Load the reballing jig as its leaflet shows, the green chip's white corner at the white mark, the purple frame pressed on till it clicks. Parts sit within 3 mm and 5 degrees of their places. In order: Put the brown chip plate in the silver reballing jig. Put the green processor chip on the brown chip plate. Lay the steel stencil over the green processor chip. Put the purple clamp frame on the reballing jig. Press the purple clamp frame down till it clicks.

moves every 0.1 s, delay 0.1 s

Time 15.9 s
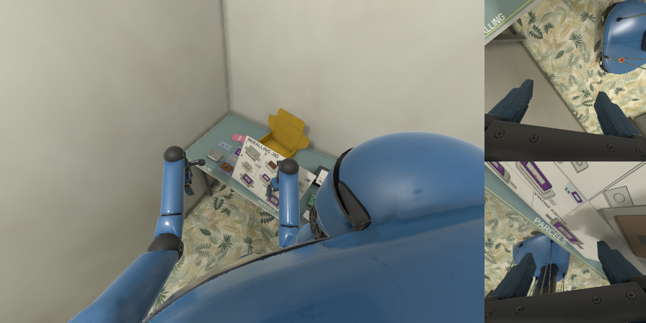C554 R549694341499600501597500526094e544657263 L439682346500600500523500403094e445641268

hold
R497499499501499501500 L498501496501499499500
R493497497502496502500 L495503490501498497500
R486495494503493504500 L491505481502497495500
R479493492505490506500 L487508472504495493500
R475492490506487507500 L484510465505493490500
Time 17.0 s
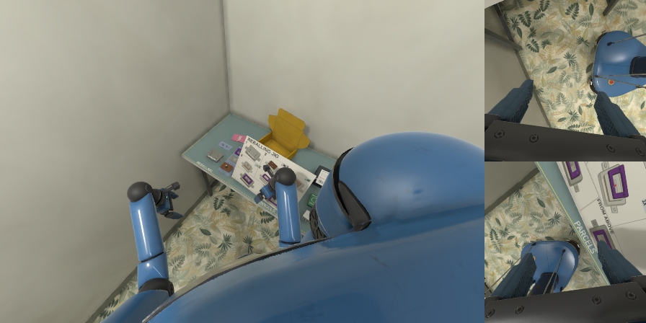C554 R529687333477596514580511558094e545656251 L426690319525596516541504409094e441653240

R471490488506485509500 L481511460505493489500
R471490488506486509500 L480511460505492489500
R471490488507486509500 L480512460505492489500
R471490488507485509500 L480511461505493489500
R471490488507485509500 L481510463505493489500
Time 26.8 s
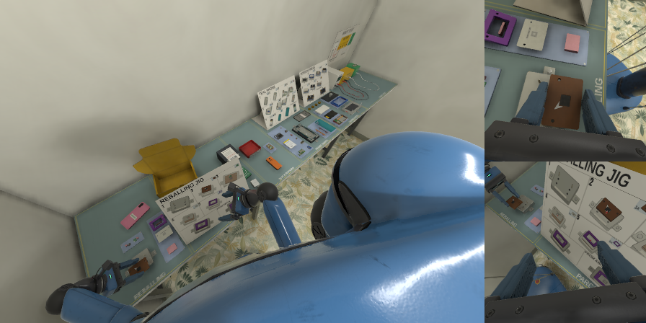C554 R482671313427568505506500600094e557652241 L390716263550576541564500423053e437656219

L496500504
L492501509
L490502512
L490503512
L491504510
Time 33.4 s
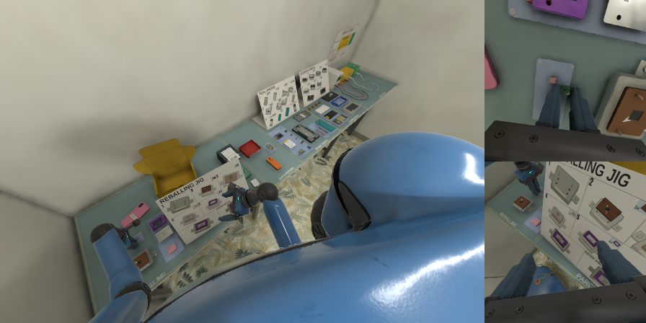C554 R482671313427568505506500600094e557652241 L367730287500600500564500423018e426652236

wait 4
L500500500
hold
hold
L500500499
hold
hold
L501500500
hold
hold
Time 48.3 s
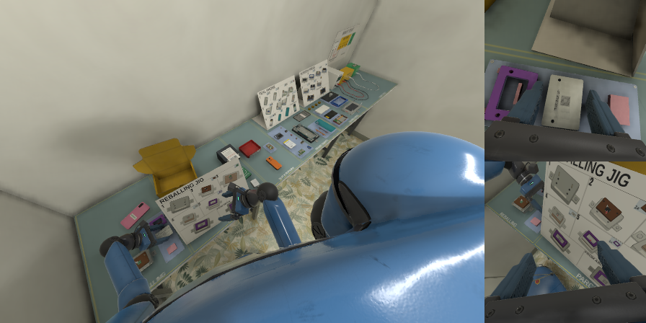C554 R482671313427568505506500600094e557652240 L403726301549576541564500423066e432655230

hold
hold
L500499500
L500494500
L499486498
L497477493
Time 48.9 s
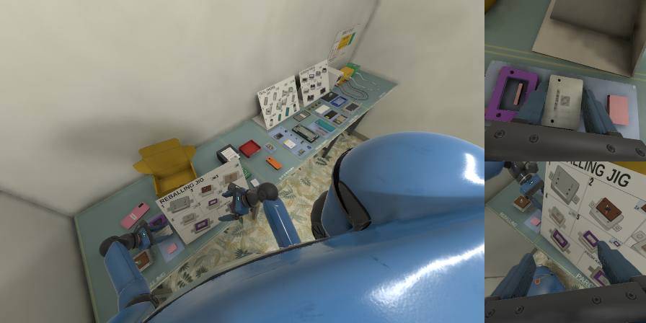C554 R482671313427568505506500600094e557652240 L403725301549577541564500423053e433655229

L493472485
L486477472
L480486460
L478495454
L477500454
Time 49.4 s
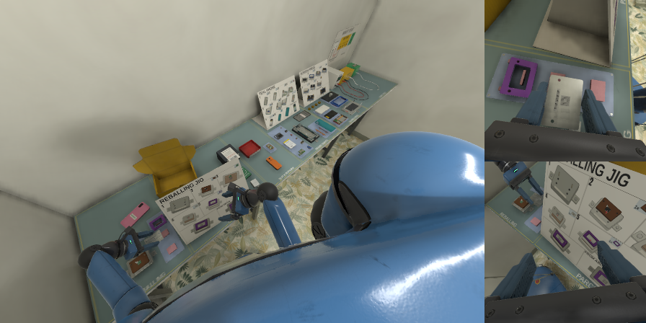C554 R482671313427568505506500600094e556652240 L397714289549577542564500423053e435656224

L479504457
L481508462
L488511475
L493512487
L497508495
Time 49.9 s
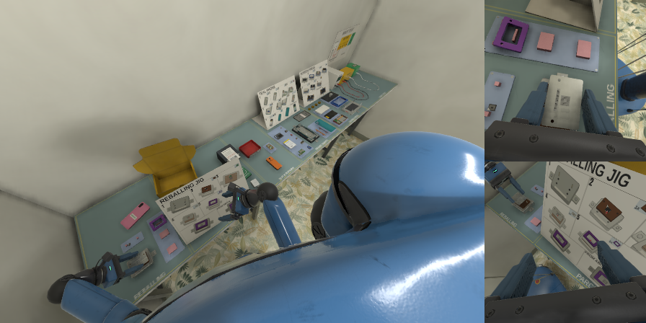C554 R482671313427568505506500600094e557652241 L387716269550576542564500423053e432655221

hold
hold
hold
L498502503
L495503506
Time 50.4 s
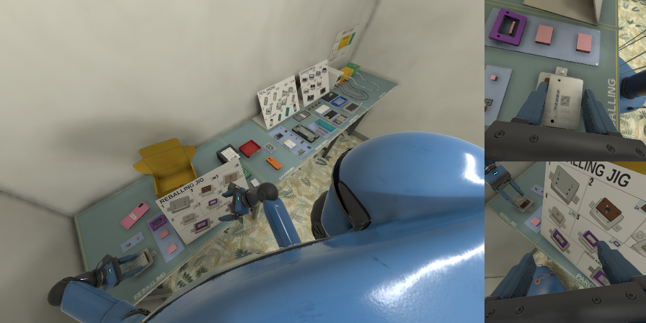C554 R482671313427568505506500600094e557652240 L386718267549577541564500423053e431655221

L495504505
L497505502
L499505501
L500504500
L501504499
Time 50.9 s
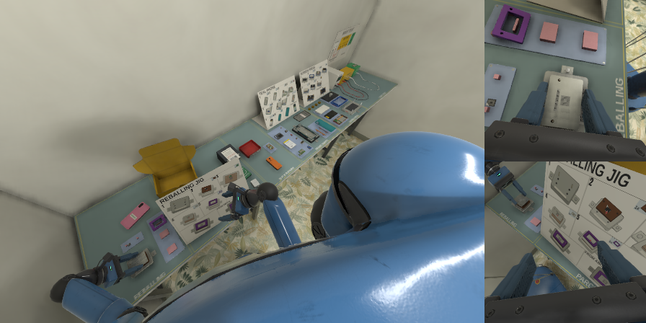C554 R482671313427568505506500600094e557652240 L384721269550576541564500423053e429655222

L500504500
hold
L500501500
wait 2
L500500500500500500510
hold
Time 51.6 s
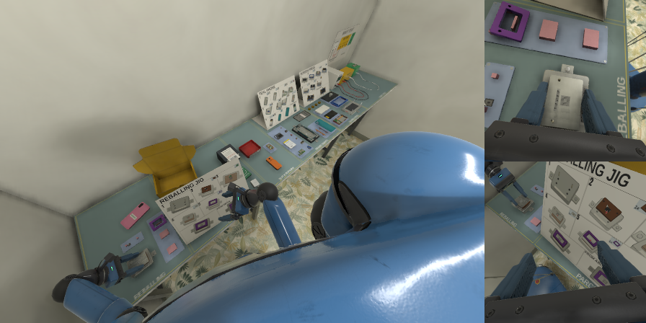C554 R482671313427568505506500600094e557652240 L384722269549576541564500423053e428654223

hold
hold
hold
hold
L500496500
L500491500
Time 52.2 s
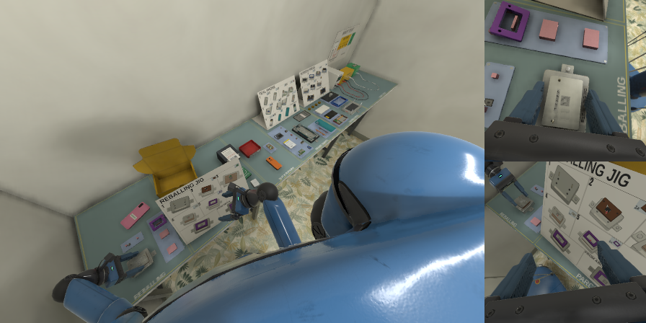C554 R482671313427568505506500600094e557652240 L384723269549576541564500423063e428654223

L501485505500500501500
L503479514501500502500
L505481527503500502500
L506489540504500502500
L507495547504500503500
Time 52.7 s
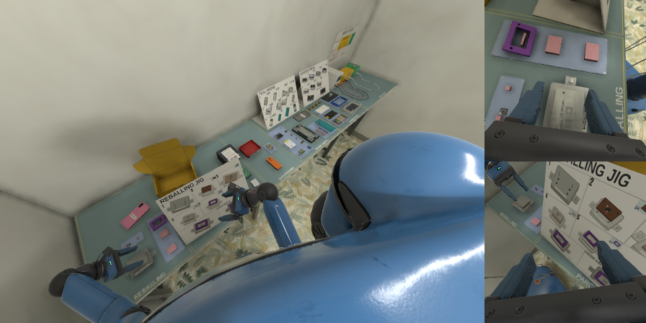C554 R482671313427568505506500600094e557652241 L385714276548577543564503423063e431655223

L507498549505500503500
L507500550505500503500
L508502549504499504500
L507506545504499504500
L506512538505500503500
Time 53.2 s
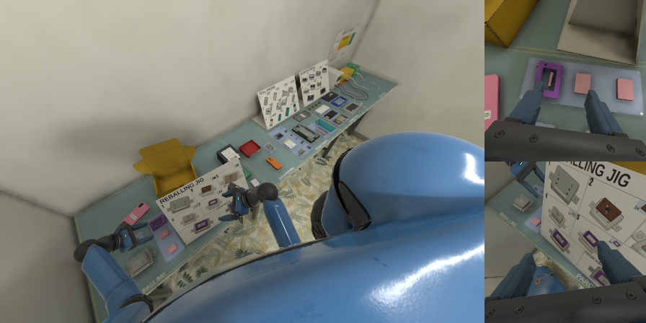C554 R482671313427568505506500600094e557652240 L389714303543576548563513424063e429654230

L504516527504500502500
L501516513502500502500
L500512504
L500505501
hold
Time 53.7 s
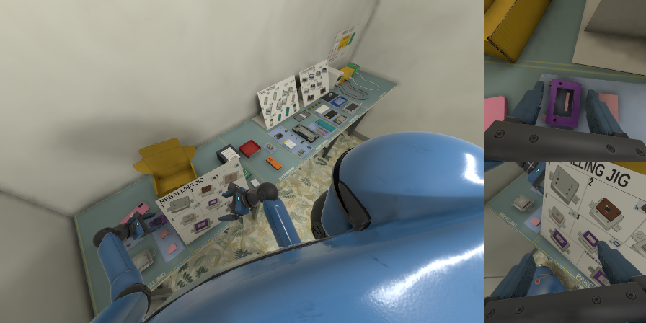C554 R482671313427568505506500600094e557652240 L391721315540575552563519424063e426652235

hold
hold
L500506500500499500500
L500512500501498500500
L499511500
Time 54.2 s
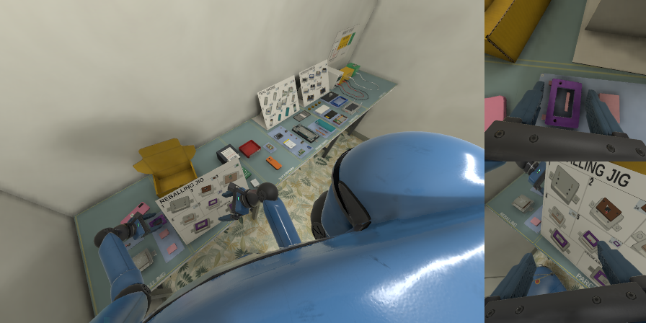C554 R482671313427568505506500600094e557652240 L391722315540575552563519425063e426652236

L499508499
hold
L501501500
L501500500500500500484
hold
hold
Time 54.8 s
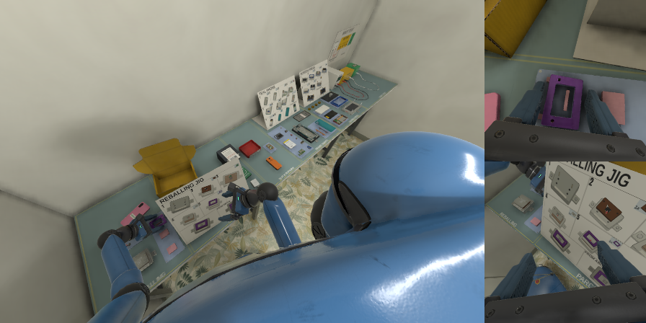C554 R482671313427568505506500600094e557652241 L391726315539575553564520426063e425651236

hold
hold
L500500500
L500499500
L500494500500500500493
L500487499499500500504
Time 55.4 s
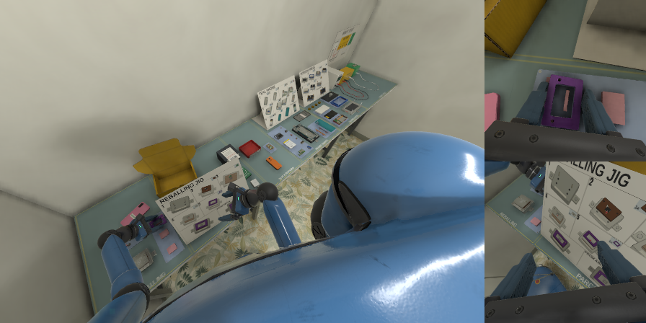C554 R482671313427568505506500600094e557652241 L391726315539575553564520426053e425652236

L499478493498500499500
L498472485498501498500
L497476470497501497500
L496485457496500496500
L495494451496500496500
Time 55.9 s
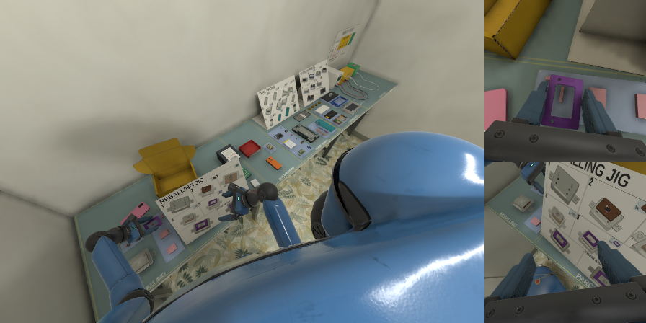C554 R482671313427568505506500600094e557652240 L390715307541576550564515425053e429654231

L495499449496501496500
L494500448496501496500
L495501449495501496500
L495504454496501497500
L496507461496501497500
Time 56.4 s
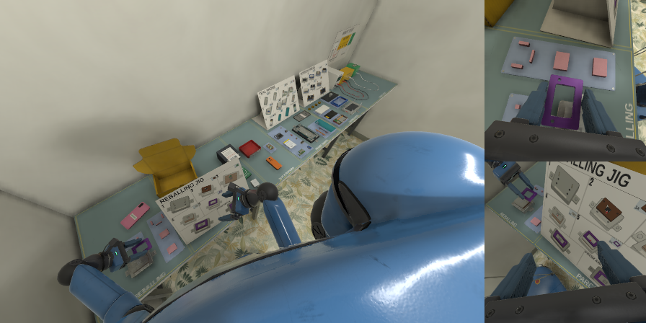C554 R482671313427568505506500600094e557652241 L387713280547576545564505424053e433655223

L498509473
L498510485498500499500
L499507493
hold
hold
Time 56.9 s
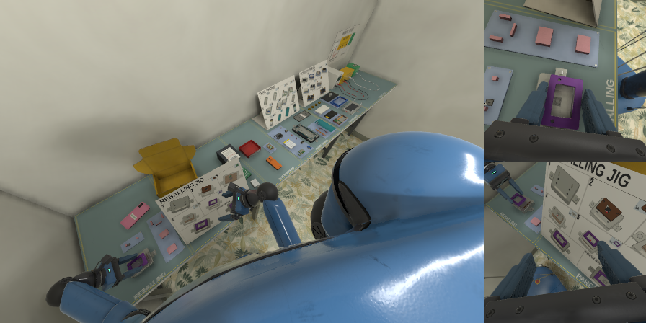C554 R482671313427568505506500600094e557652241 L386717267549577541564500423053e432655221

hold
L498502504
L495504507
L495505505
L497505502500499500500
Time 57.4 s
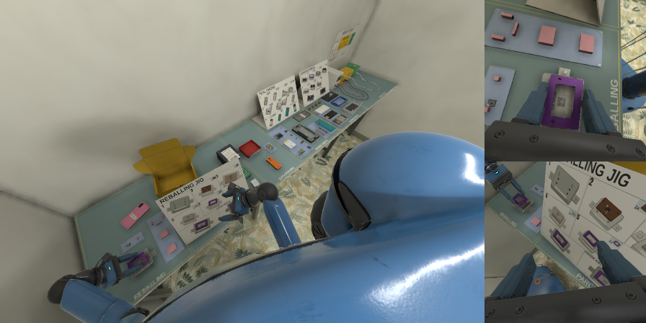C554 R482671313427568505506500600094e557652241 L384718269549577541564500423053e430655222

L499505501
L500505500
L501505500
L500505500
hold
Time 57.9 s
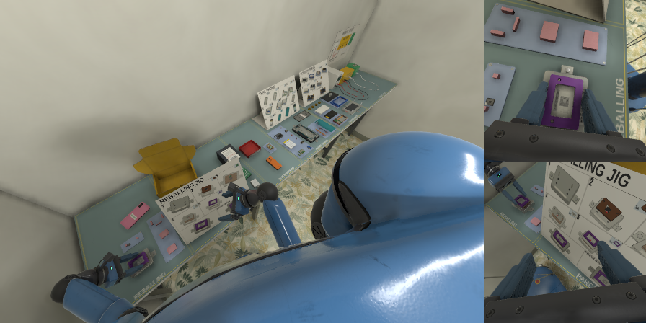C554 R482671313427568505506500600094e557652241 L384721269549577541565500424053e429655222

hold
L500500500
hold
hold
hold
hold
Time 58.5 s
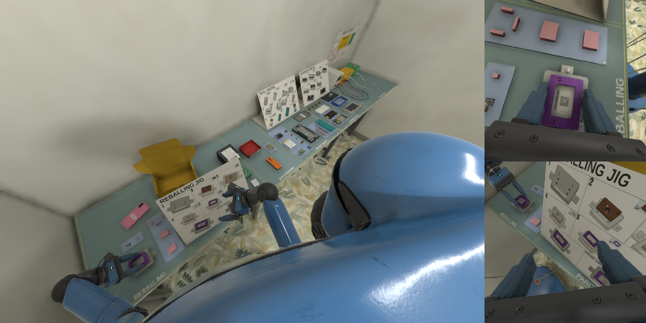C554 R482671313427568505506500600094e557652241 L384722269549577541565500424053e429655222

hold
hold
hold
L500500500500500500510
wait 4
L500496500
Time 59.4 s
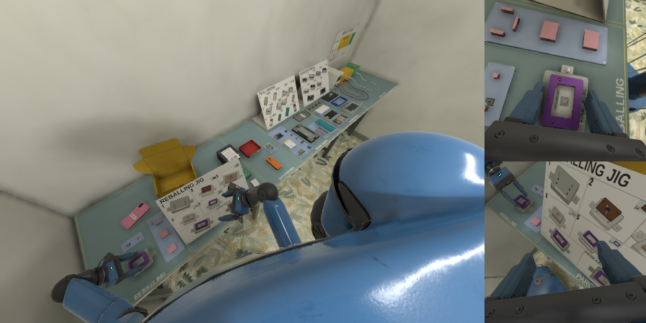C554 R482671313427568505506500600094e557652240 L384722269549577541565500424063e429655222

L500492500500501500470
L501492500
hold
hold
hold
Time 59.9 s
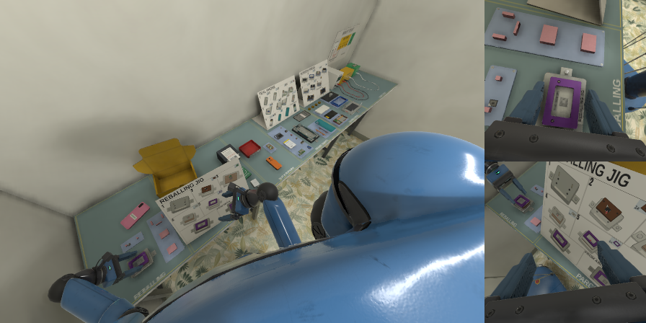C554 R482671313427568505506500600094e557652241 L384719269549577541564500423061e429655222

hold
hold
L500501500
L500504500
L500505500
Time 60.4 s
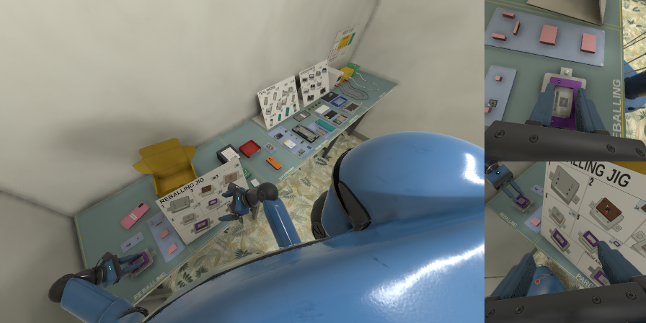C554 R482671313427568505506500600094e557652240 L384719269549577541564500423033e429655222

L500505500
L500505500
L500507500
L500509500
L500510500
